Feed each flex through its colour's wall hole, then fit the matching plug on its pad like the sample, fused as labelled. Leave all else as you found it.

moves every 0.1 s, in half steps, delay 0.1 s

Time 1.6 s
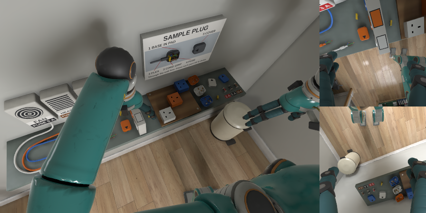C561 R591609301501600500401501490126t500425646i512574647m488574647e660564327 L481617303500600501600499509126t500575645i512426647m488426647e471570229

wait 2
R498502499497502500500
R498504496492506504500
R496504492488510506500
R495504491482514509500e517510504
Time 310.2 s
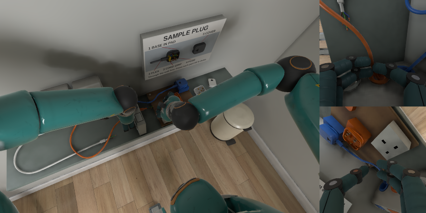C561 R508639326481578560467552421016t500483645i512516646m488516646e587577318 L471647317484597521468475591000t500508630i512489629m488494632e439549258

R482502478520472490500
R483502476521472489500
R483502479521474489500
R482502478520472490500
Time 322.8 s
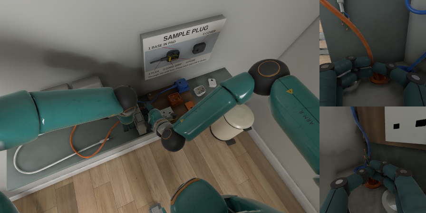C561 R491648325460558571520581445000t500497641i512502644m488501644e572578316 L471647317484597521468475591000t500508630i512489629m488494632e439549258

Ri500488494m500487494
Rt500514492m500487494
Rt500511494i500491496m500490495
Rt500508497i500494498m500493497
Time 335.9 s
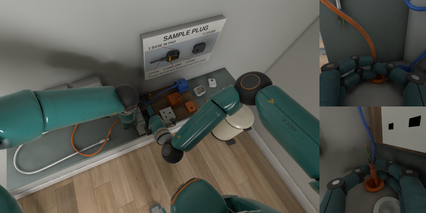C561 R490650327457535583510594466007t500488646i512511647m488513648e567588313 L471648318484597521468475591000t500508630i512493632m488500629e440550259

Rt500501499i500494500m500499499
Rt500503499i500499500m500496499
Rt500512495i500493497m500489496
Rt500521489i500487493m500482492
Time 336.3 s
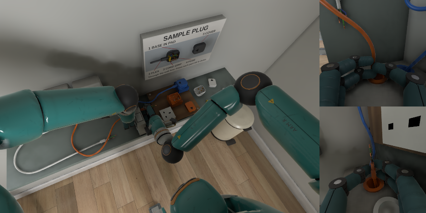C561 R490650327457535583510594466004t500489646i512508647m488513648e567588313 L471648318484597521468475591000t500508630i512493632m488500629e440550259

Rt500520490m500482492
Rm500481492
Rm500480491
hold
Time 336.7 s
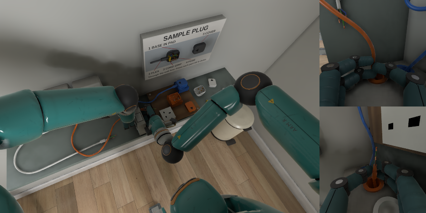C561 R490650327457535583510594466000t500493645i512505645m488512648e567588313 L471648318484597521468475591000t500508630i512493632m488500629e440550259

Ri500489495
Rt500518490m500479490
Rt500514493i500491496m500484493
Rt500505498i500497499m500494498
Rt500499500i500501500m500501500
Rt500498500i500502500m500502500
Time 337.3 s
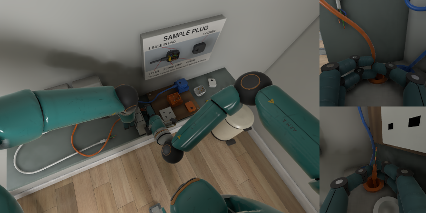C561 R490650327457535583510594466000t500493645i512505645m488513648e567588313 L471648318484597521468475591000t500508630i512493632m488500629e440550259

Rt500497500i500503500m500503500
Rt500496500i500504500m500503500
Rt500492500i500510500m500505499 L500500500
Ri500511501m500503499
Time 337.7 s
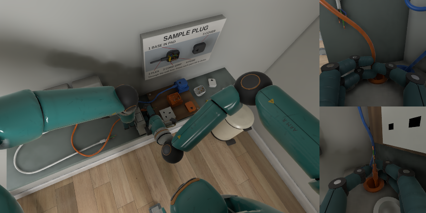C561 R490650327457535583510594466006t500489645i512508646m488516648e567588313 L471648318484597521468475591000t500508630i512493632m488500629e440550259

Ri500511501m500501499
Ri500505501
Ri500500501
Rt500499501i500498500
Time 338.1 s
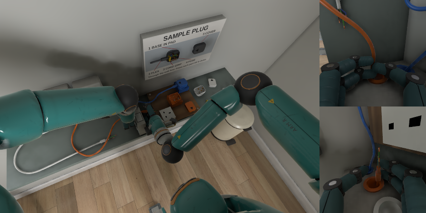C561 R490650327457535583510594466019t500483645i512519647m488519647e567588313 L471648318484597521468475591000t500508630i512493632m488500629e440550259

hold
hold
hold
hold
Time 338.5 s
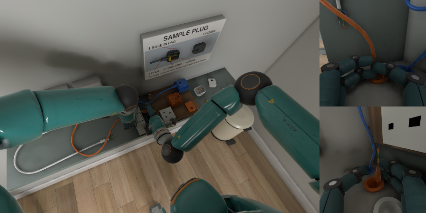C561 R490650327457535583510594466019t500482646i512518647m488519647e567588313 L471648318484597521468475591000t500508630i512493632m488500629e440550259

hold
hold
hold
R502502494494504495500
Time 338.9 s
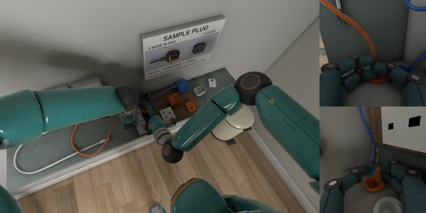C561 R490650327457535583510594466019t500482646i512518647m488519647e567588313 L471648318484597521468475591000t500508630i512493632m488500629e440550259

R506504487487506490500e493488499
R506502482483508489500m500498500
R507500485483508489500
R505500491
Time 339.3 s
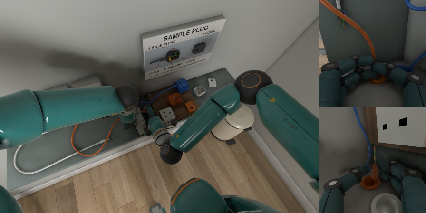C561 R491650324462543582513590458019t500482646i512518647m488519647e566586313 L471648318484597521468475591000t500508630i512493632m488500629e440550259

R501500498497502498500
R500500500
hold
hold
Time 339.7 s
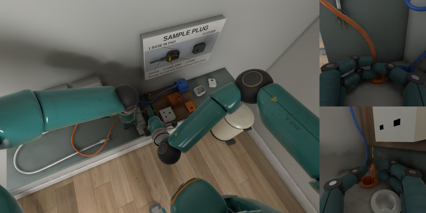C561 R492650323465548581515588454018t500482646i512518647m488517647e565585313 L471648318484597521468475591000t500508630i512493632m488500629e440550259

hold
R499502502505502507500
R497504500510504510500
R498504499508504509500
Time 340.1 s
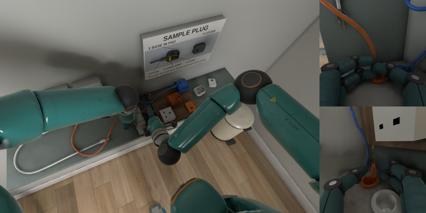C561 R492651323465545582512589456018t500482646i512518647m488517647e565586313 L471648318484597521468475591000t500508630i512493632m488500629e440550259

hold
hold
hold
Rt500506500i500495500m500494500
